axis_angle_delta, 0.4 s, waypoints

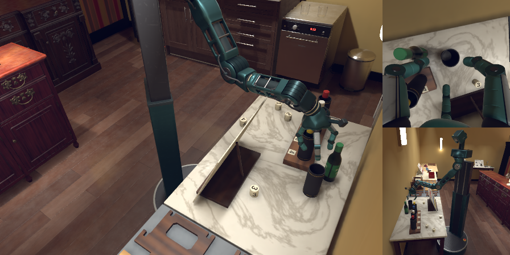R 393 -487 195, 8 -32 -95, -100 -4 -7, 79, tips 0 -48 152, 41 24 152, -41 24 152. Base. Camera -140 -1142 946, 10 76 -64, 98 -19 -7

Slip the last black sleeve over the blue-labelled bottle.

position: -0.5 -3.0 -3.8; rotation: -0.31 -0.22 -0.92 5.9; gripper: 8.0; thumb: 0.0 0.0 0.0; index: 0.0 0.0 0.0; middle: 0.0 0.0 0.0
base: 0.0 0.0 0.0
